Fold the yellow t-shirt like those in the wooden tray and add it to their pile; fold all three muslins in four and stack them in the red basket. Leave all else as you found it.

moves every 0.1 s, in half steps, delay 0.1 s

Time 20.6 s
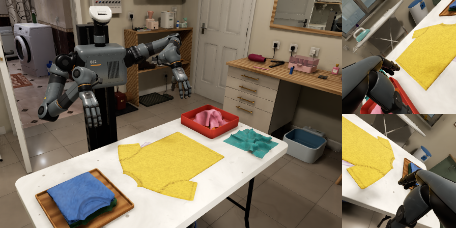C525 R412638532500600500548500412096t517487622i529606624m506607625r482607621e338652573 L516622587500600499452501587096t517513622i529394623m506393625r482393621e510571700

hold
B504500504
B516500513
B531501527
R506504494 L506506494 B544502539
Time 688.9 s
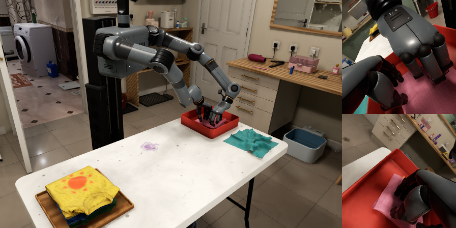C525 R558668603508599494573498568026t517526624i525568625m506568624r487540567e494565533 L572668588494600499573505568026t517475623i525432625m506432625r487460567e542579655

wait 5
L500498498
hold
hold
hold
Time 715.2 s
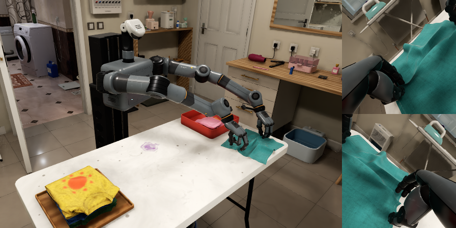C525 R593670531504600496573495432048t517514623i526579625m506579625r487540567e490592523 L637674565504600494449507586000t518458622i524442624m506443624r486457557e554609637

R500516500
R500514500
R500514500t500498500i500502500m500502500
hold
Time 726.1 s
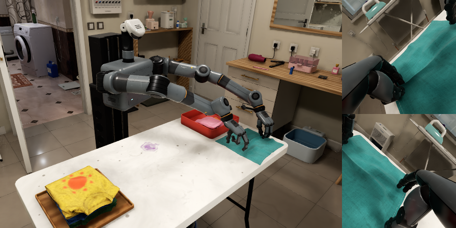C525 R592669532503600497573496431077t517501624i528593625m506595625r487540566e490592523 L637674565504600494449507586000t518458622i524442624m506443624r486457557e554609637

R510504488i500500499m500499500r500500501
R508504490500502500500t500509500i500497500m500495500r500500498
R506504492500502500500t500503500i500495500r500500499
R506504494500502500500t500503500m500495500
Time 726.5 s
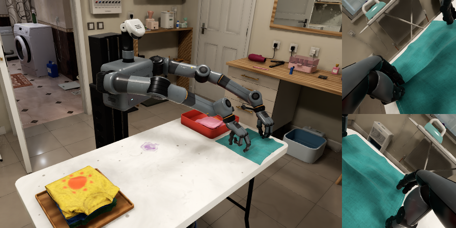C525 R594669530503600497572496430068t517506624i527589624m506590625r487540567e491593524 L637674565504600494449507586000t518458622i524442624m506443624r486457557e554609637

R504506496500502500500t500501500i500498500m500498500
R502508498t500508499i500496500m500496499r500500499
R500508500t500499500i500499500m500499500r500500501
R500512500t500507500i500495500m500495500r500500499
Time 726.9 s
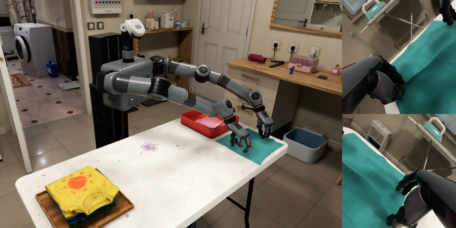C525 R595670529503600497571496430058t517511624i527584625m506585625r487540566e492595524 L637674565504600494449507586000t518458622i524442624m506443624r486457557e554609637

R500514500t500497500i500501500m500500501r500500501
R500514500m500501500
R502512500m500502500
R500514500t500496500
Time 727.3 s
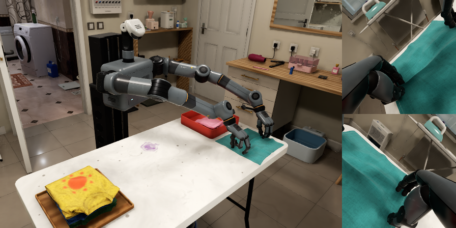C525 R595673529503600497571496429054t517512624i527583625m506583625r487540566e492596525 L637674565504600494449507586000t518458622i524442624m506443624r486457557e554609637

Rt500498500i500499500m500498500
R498516502
Rt500501500i500497500m500497500
Rt500503500i500498500m500499500
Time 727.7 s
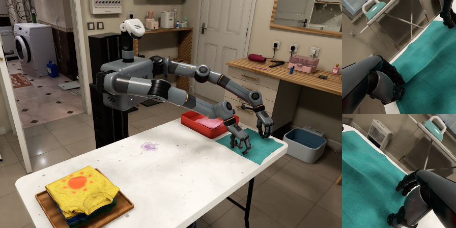C525 R595673529503600497571496429055t517512623i527583625m506583625r487540566e492597525 L637674565504600494449507586000t518458622i524442624m506443624r486457557e554609637

Rt500509500i500496500m500496499r500500498
Rt500501501i500499500m500499500r500500501
R500514498498500498500t501507500i500497500m500497500r500500499
Rt501501500r500500501
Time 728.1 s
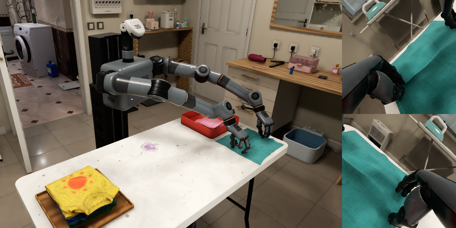C525 R595673529502600498571497430049t516514623i527580625m506580624r487540566e492597525 L637674565504600494449507586000t518458622i524442624m506443624r486457557e554609637

Rt501504500 Lt501486495
Rt501510499i500495499m500496499r500500498
R500516498496500498500t500505500i500496500m500495500r500500501
Rm500496500r500500501 Li499510497m500508496
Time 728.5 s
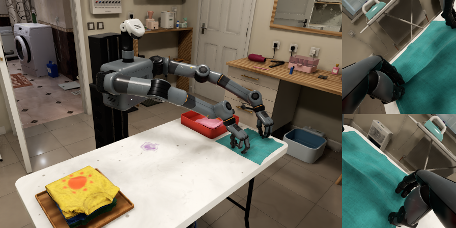C525 R595673529503600497571496429042t516517623i526576624m506576624r487540565e492597524 L637674565504600494449507586000t518458622i525442624m506443624r486457557e554609637

Rt501502500m500499500r500500501
R502516498t501500500i500498500m500499500 Lt501486494
Rt501503500i500496500m500496500
hold
Ri500496500m500496500
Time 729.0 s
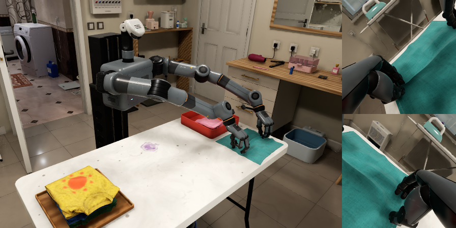C525 R595673529504600497571495429038t516518623i526572625m506572624r487540566e492597525 L637674565504600494449507586000t518458622i524442625m506443624r486457557e554609637

R500516498496500498500t501504501
Ri500497500m500497500
R500516498t501505500
Rt501506500i500497500m500496500
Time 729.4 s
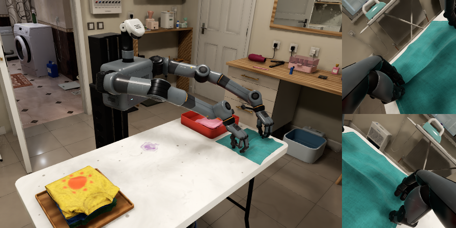C525 R595672529505600496571494430033t516519624i525568625m506568624r487540566e492596524 L637674565504600494449507586000t518458622i524442625m506443624r486457557e554609637

hold
R500516498496500498500t500505500i500496500m500497500
Rt500505500
Rt500505500i500496500m500497500
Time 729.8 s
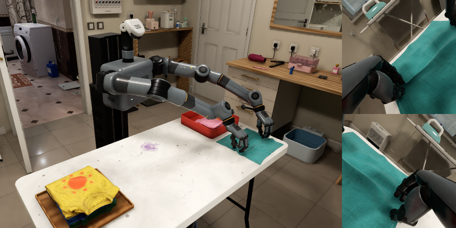C525 R595672529505600495571492430025t516523623i525565625m506564624r487540566e492596524 L637674565504600494449507586000t518458622i524442625m506443624r486457557e554609637

Rt501505500i500498500
Rt501505500i500497500m500497500
R500516498498500498500t501504500
Rt501504500i500497500m500497500e502502502
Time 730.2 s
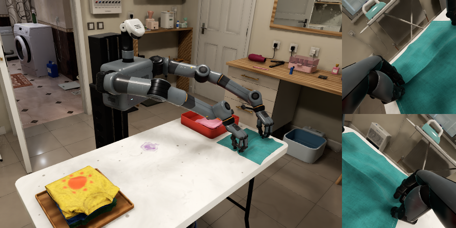C525 R595673529506600494571492430017t516528623i525561625m506561624r487540566e492596524 L637674565504600494449507586000t518458622i524442625m506443624r486457557e554609637

Rt501503500
R500516498498500500500t500503500i500497500m500496500
R500516498t500503500
R500516498498500500500t500503501i500495500m500495500
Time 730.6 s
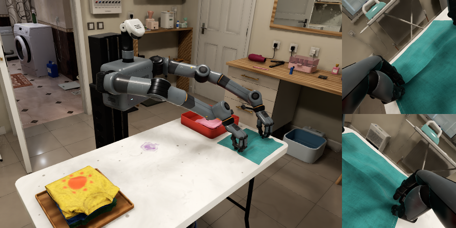C525 R595673529507600494570491430010t517532623i525558625m506558624r487540566e492596524 L637674565504600494449507586000t518458622i524442625m506443624r486457557e554609637

Ri499495500m500495500
R500516498498500500500t500503501i499494500m500495500
Rt500504501i499494500m500495500
Rt500505500i499494499m500494500
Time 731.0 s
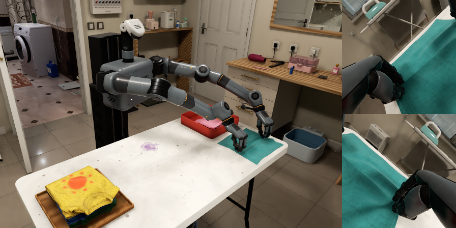C525 R595672529507599493570490430001t517536624i524553625m506554625r487540566e492596524 L637674565504600494449507586000t518458622i524442625m506443624r486457557e554609637

Rt500503499i500497499m500498499
Rt501512496i499492497m500493496r500500499
Rt502520493i499489496m500490494r500500497
Rt503524491i499488495m500487493
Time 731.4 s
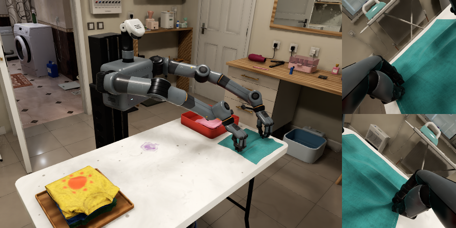C525 R595672529508599493570489430000t516535624i524550625m506553625r487540566e492596524 L637674565504600494449507586000t518458622i524442625m506443624r486457557e554609637

Rm500487494r500500497
Rr500500497
R498516498t503523492m500488494
R498510498t502518494i499492497m500492495r500500499
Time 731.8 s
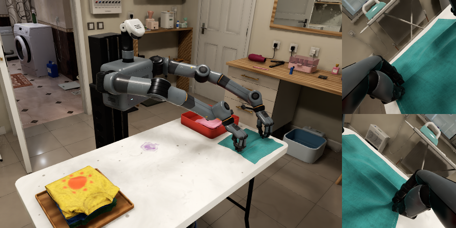C525 R595672529508599492570489430000t516536624i524551625m506552626r487540562e492596524 L637674565504600494449507586000t518458622i524442625m506443624r486457557e554609637

R500502498502500502500t501509497i500500499m500498497r500500503
R500494498t501501499i501509501m500505499r500500505
R502488498502500502500t501502500i500505500m500503500r500500505
R502486498502500504500t500497500i501507499m500507500
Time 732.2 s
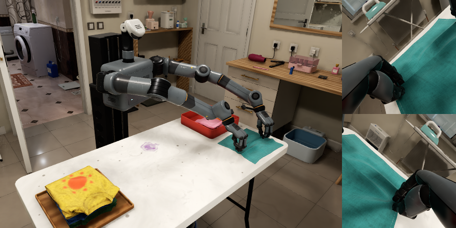C525 R595672529507600494570491430001t517538623i524555625m506555624r487540565e491595524 L637674565504600494449507586000t518458622i524442625m506443624r486457557e554609637

R502490498t500497500i500502499m500503500
R502494498502500502500t500494500i501506500m500506500
R502496498t500497500i500502500m500502500
R504496496t500493500i501506500m500507500
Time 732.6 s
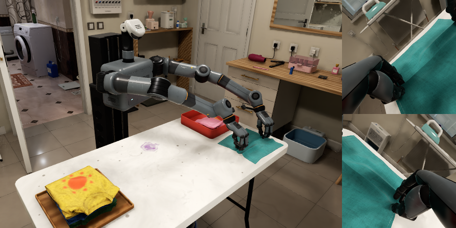C525 R595669529505600495571493429011t517534623i525561625m506560625r487540567e491594524 L637674565504600494449507586000t518458622i524442625m506443624r486457557e554609637

R504498496t500498500i500502500m500502500
R504498496502500502500t500493500i501507500m500507500
R506498494t500498500i500502500m500502500
R506498494t500493500i501507500m500507500
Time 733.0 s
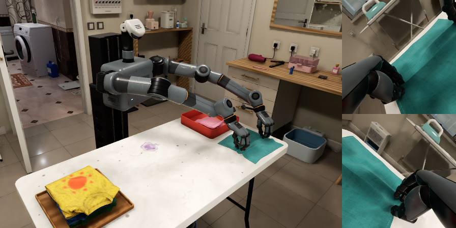C525 R596669528504600496571494429021t517528624i525566625m506566625r487540567e491594524 L637674565504600494449507586000t518458622i524442625m506443624r486457557e554609637

R506500494t500498500i500502500m500502500
R506500494t500493500i501506500m500506500
R506500494502500502500t500498500i500501500m500501500
R504500494t500493500i501506500m500506500
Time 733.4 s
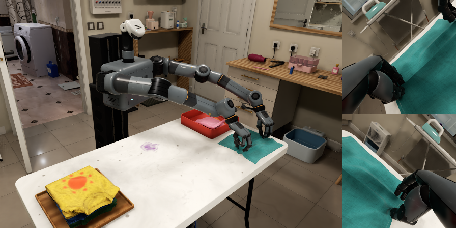C525 R597668527503600496571495429032t517523624i526571625m506571625r487540567e492595525 L637674565504600494449507586000t518458622i524442625m506443624r486457557e554609637

R504500496t500498500i500502500m500502500
R504500496t500493500i501507500m500507500
R504502496t500498500i500501500m500501500
R502504498t500493500i501506500m500506500
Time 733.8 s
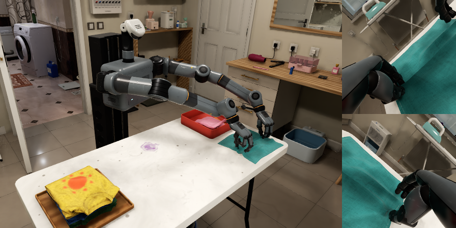C525 R598668526503600497571496429042t517518624i526576625m506576625r487540567e492596525 L637674565504600494449507586000t518458622i524442625m506443624r486457557e554609637

R502508498502500502500t500498500i500501500m500501500
R502514498t500493500i501507500m500507500
R502518498t500499500i500502500m500502500e502506506
R502520500t500496500i500504500m500504500e502504508
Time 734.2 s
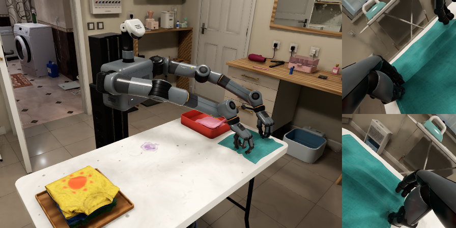C525 R598670525502600498571497429052t517513624i527581625m506581625r487540567e492598526 L637674565504600494449507586000t518458622i524442625m506443624r486457557e554609637

R502518500t500498500
R502514500t500497500i500502500m500502500
R502510498i500502500m500502500
R500510500502500502500t500497500i500503500m500503500
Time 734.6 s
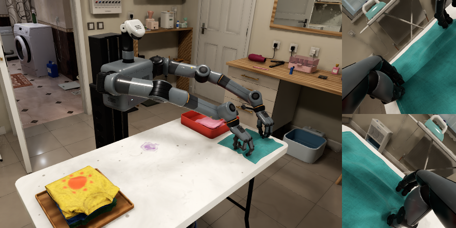C525 R598673525502600498571497429057t516510624i527583625m506583625r487540567e493599527 L637674565504600494449507586000t518458622i524442625m506443624r486457557e554609637

R500510500t501496500
R500510500
Rt501495500i500502500m500502500
Rt501495500i500502500m500503500
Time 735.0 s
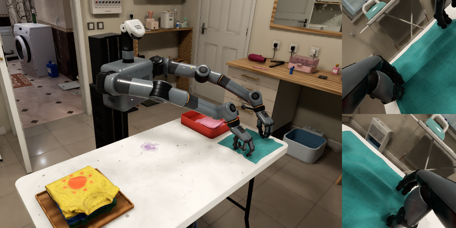C525 R598673525501600499571498429062t517508623i527586625m506586625r487540567e493599528 L637674565504600494449507586000t518458622i524442625m506443624r486457557e554609637

Rt500495500m500503500
Rm500503500
Rt500496500i500503500m500504500
Rt500496500m500504500
Rt500495500i500503500m500505500
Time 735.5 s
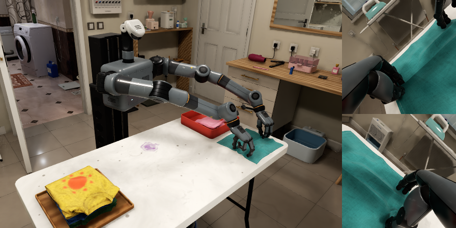C525 R598673525501600499571498429069t517503623i527588625m506589624r487540567e493599528 L637674565504600494449507586000t518458622i524442625m506443624r486457557e554609637

Ri500502500m500505500
Rt500495500i500504500m500506500
R498510502m500505500
Rt501496500i500504500m500506500
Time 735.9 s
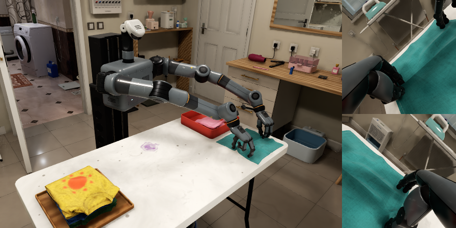C525 R598673525501600499571498429079t517498623i528592625m506594624r487540567e493599528 L637674565504600494449507586000t518458622i524442625m506443624r486457557e554609637

hold
Rt501496500i500504500m500505500
hold
R498508502t501497500i500504500m500504500
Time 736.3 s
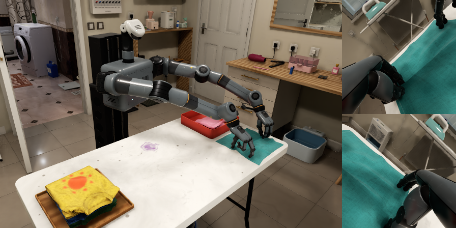C525 R598673525501600499571498429088t517494623i528596625m506600624r487540567e493599528 L637674565504600494449507586000t518458622i524442625m506443624r486457557e554609637

hold
Rt501496499i500503500m500505500
Rt500496499
R500508502t500497499m500502500
